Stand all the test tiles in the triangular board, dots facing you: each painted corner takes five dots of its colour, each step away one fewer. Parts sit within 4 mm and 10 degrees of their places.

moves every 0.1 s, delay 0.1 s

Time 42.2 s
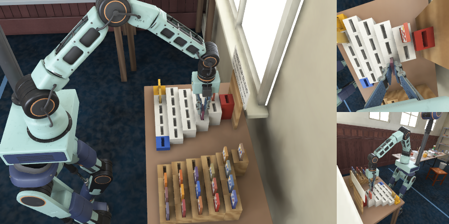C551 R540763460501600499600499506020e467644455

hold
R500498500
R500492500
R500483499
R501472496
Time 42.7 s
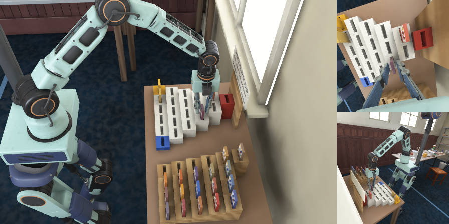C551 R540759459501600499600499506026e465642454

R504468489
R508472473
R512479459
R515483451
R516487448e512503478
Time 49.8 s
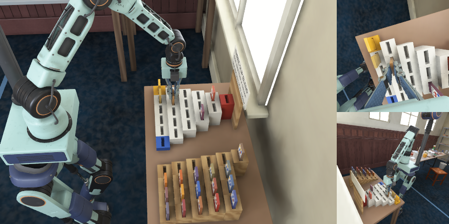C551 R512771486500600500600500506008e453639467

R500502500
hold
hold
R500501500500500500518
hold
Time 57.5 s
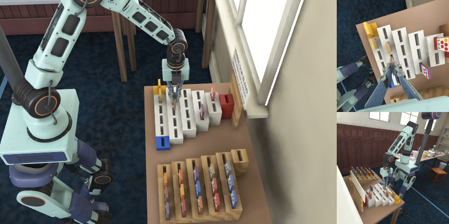C551 R513761472500600500600500506008e450631458

hold
R500501499
hold
hold
hold
R500507500500500499500
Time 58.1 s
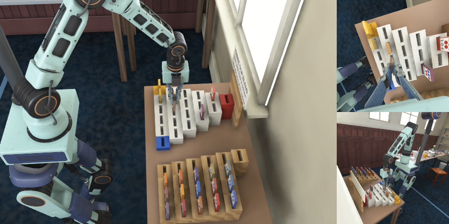C551 R513762472500600500600500506008e450631458

R500514499499500498500
R500517499
R499516500
R499515500
R500511500
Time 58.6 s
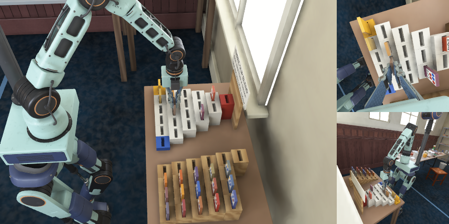C551 R513770472502600499600498506008e453635460

R500506500
hold
hold
R500500500500500500518
hold
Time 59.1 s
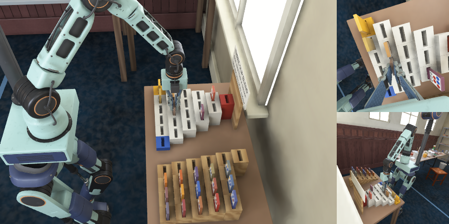C551 R513771472502600499600498506008e454635460

hold
hold
hold
hold
R500497500
R500491500
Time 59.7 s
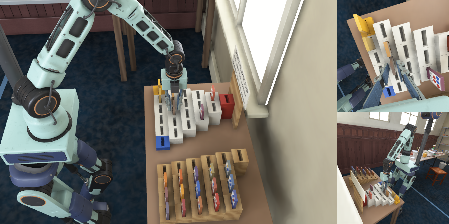C551 R513771472502600499600498506026e454635460

R500482499
R500473498
R499472489
R497478474e489485485
R495486460e493487481
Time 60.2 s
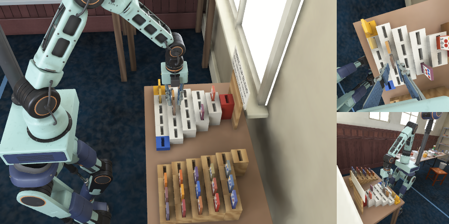C551 R512760468502600499600498506026e448628455

R495491453e496489477
R494494450500500501500e498491476
R494496448e499492477
R494498449e500494478
R494498449e501495479
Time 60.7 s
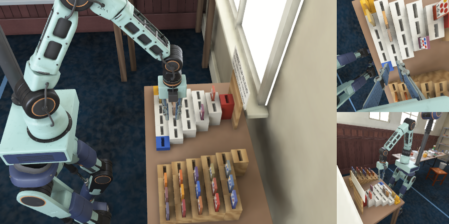C551 R509755438501600500600499506026e447623441

R495499449e502496480
R494500448e503498480
R494501450e504499480
R494501449500500501500e506501480
R494504449
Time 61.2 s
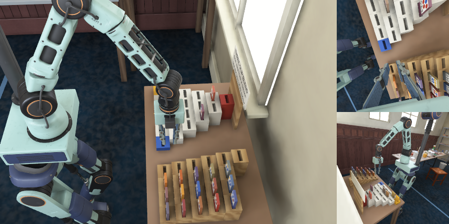C551 R507755410501600500600499506026e449622430

R494507449
R495511456
R497516467
R498517479
R499515491
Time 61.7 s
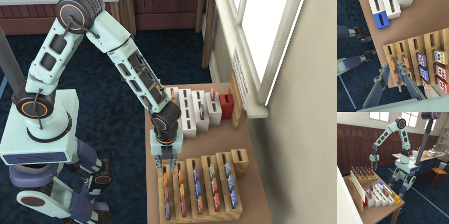C551 R504762389500600500600500506026e456625420

R500511498
R500506501
hold
hold
hold
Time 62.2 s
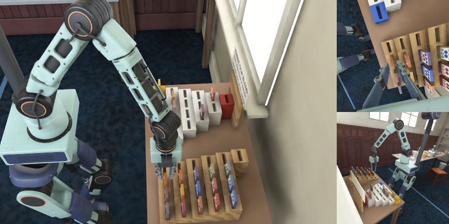C551 R504765389500600500600500506026e458627419

hold
R500507500
R500514500
R500520500499500500500
R499520500
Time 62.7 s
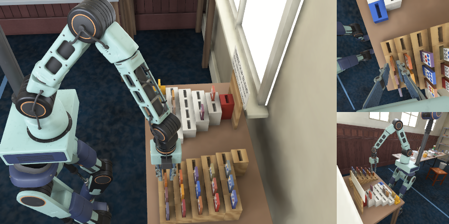C551 R504771389500600499600500506026e461629418

R499515500e510508500
R500508500
R500504501
R500501500
hold
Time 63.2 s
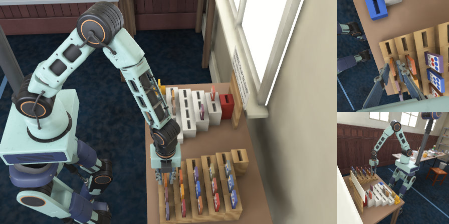C551 R504775389500600499600500506026e464632418

R500499500500500500474
hold
R500500500
hold
hold
hold
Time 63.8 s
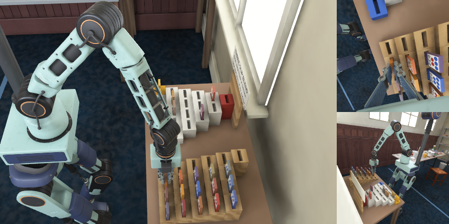C551 R504775389500600499600500506008e464632418

R500499500
R500494500
R500486500
R500474500
R500465502
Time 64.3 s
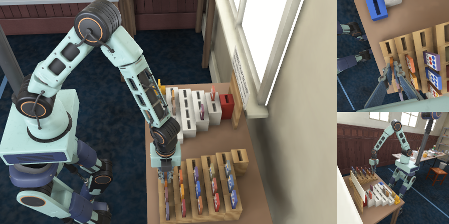C551 R504769389500600499600500506008e460628420

R502467513
R506473525
R509481538
R510486547e490495523
R511489551e492498524
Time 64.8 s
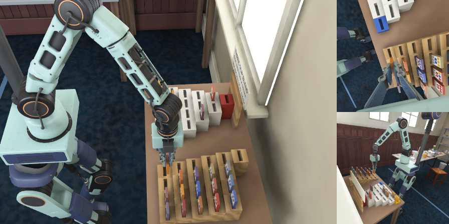C551 R507756402500600499600500506008e450622429

R512492552501500500500e494499521
R511493551e496501519
R511494551
R511495553
R511495552
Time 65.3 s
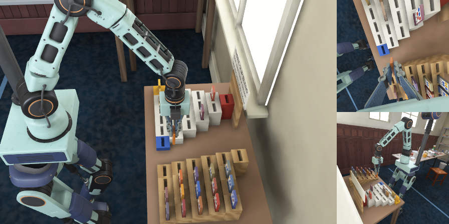C551 R512751431500600499600500506008e447623440

R511496552
R511497551
R511497552e503510523
R512497552501500500500e504511524
R512498553
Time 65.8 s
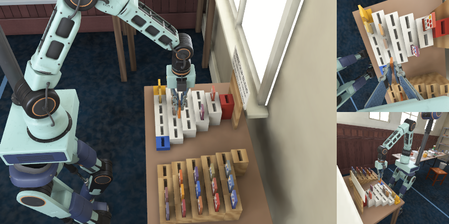C551 R519749462500600499600500506008e448627452

R511500553
R511503552
R511505549
R509510542
R507515531
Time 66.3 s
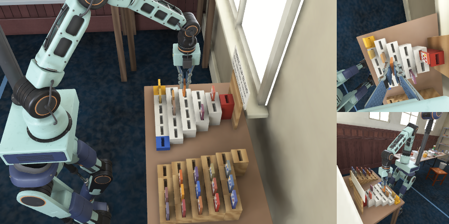C551 R524751487500600499600500506008e453637464

R504516517e506514512
R502513506e503508507
R500508500
R500504499
hold
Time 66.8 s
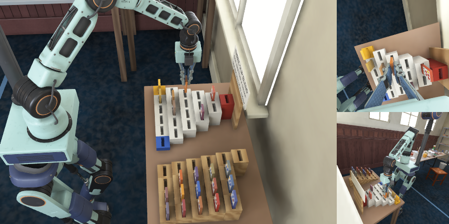C551 R525757494500600500600500506008e455641467

hold
hold
R500507500
R499514500499500499500
R499518500
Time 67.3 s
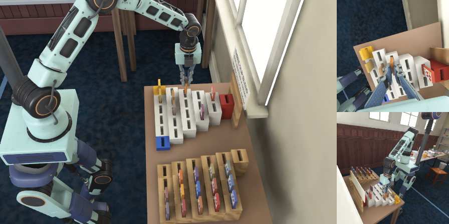C551 R525761494500600499600500506008e456643468

R500517500500500499500
R500514500
R500510500
R500505500
hold
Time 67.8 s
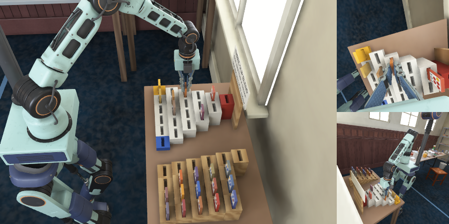C551 R525767494501600499600499506008e457645470

hold
R500500500
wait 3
R500500500500500500518
hold
hold
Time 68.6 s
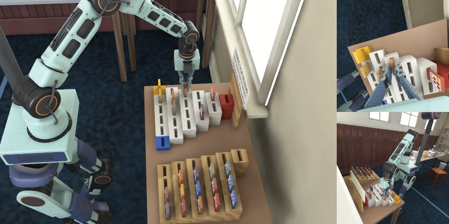C551 R525767494501600499600499506018e457645470

hold
hold
hold
R500498500
R500492500
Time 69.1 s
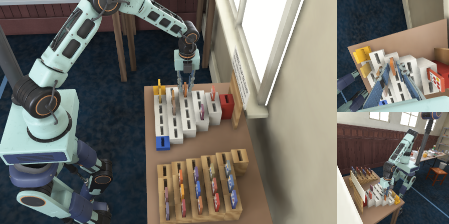C551 R525766494501600499600499506026e457645469

R500484499
R500475496
R499472488
R498478472
R496486456
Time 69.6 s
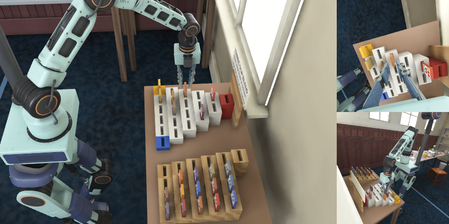C551 R524754485502600499600498506026e453637464

R496491448
R495493447e496485478
R495495446e497487479
R495496445e498488477
R496497444e500490476
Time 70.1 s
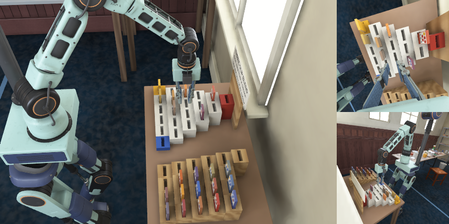C551 R523751458502600500600499506026e451628450

R495499445500500501500e500493477
R495499445e501494478
R495499446
R496499446
R495501445
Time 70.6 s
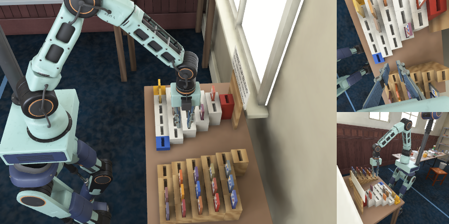C551 R520751428501600500600499506026e452625437

R496502445
R495503446
R495505446
R496509449e512507482
R497514457
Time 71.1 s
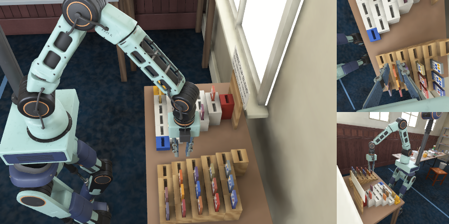C551 R518753398500600500600500506026e457626425

R498517470
R499516484
R500513496
R500508501
hold
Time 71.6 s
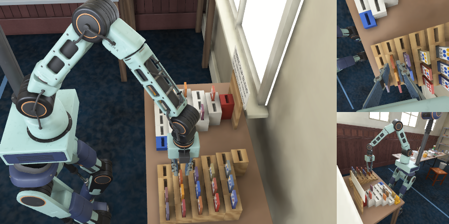C551 R518761390500600500600500506026e462630421

R500501500500500500500
R500500500
hold
hold
R500507500
R500514500
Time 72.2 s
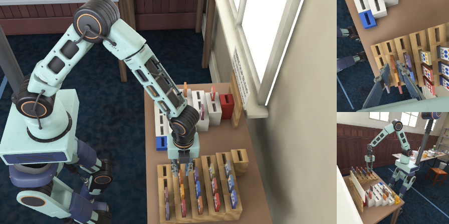C551 R518761390500600500600500506026e463630421

R500520500
R500521500
R500515500
R500509500
hold
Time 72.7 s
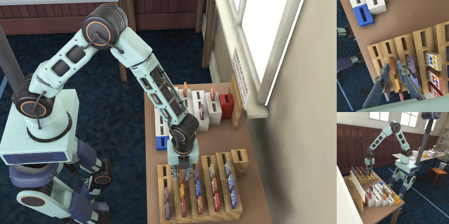C551 R518771390500600500600500506026e467635419

hold
R500500500499500500474
hold
hold
hold
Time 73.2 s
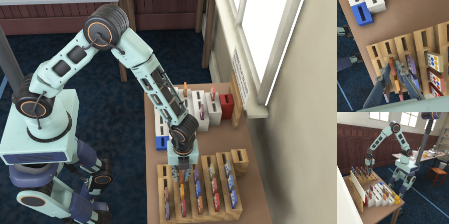C551 R518771390500600499600500506010e467635420

hold
hold
R500499500
R500493500
R500484500
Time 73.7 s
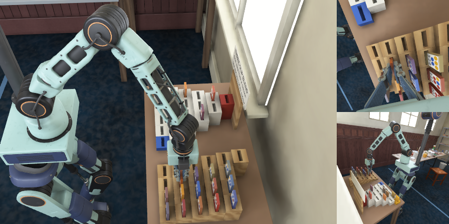C551 R518771390500600499600500506008e467634420

R500472501
R500464503e482485508
R503467514e483487513
R507474529e487491516
R510481541500500501500e491494520
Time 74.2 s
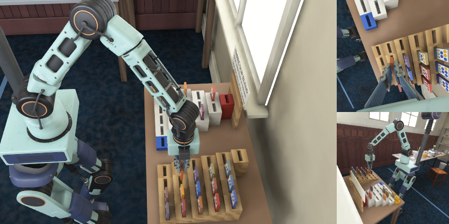C551 R518755394501600499600499506008e458627425

R512486549e493497522
R512490552e495500521
R513492554e497501521
R513493554e499502521
R512495553e500504520
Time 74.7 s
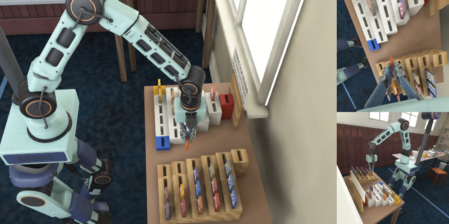C551 R525748422500600499600500506008e455626437

R512495552e501506520
R513495553e502508520
R513497554e503509521
R512497553501500500500e504511521
R513498553e505512521
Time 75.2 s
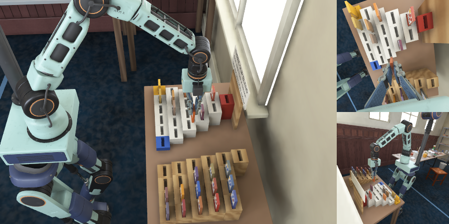C551 R532746454499600499600501506008e456631449

R513499553e507514521
R513501553e507517522
R512504552e508520522
R510509544e509520519
R508513534e509519515
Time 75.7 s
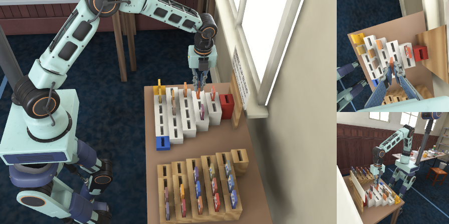C551 R537747480499600499600501506008e460642461

R505516519e507514509
R502515507e504507504
R500509501e502502501
R500504499e501501500
hold
